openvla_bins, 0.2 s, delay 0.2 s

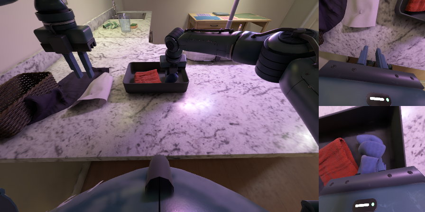R 60 -155 623, 1 37 93, 100 -4 0, 17. L -227 -99 371, 0 70 71, 100 -2 2, 23. Base. Head 0 46. Camera 1287, 0 -70 -72

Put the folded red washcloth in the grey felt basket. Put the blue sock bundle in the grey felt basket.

128 128 129 128 128 128 34 128 128 128 128 128 128 54 128 128 128 128 128
